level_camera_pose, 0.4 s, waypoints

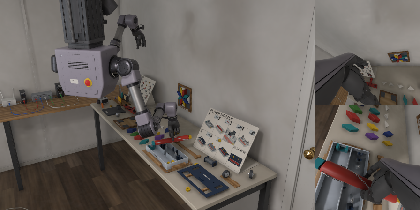R 82 849 1638, 10 85 -51, 1 51 86, 16, tips 15 25 124, 22 68 125, 5 45 63, -12 43 55, -28 40 51. L -131 299 2085, 0 100 0, -36 0 -93, 96, tips 15 12 123, 26 -105 124, 5 -106 125, -16 -106 122, -40 -102 103. Base. Camera 967, -1 35 94, 100 2 0
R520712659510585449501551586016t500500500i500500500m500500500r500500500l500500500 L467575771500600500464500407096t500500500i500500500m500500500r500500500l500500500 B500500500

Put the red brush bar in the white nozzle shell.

R512714653477581447550557565001t504519495i498480494m500500501
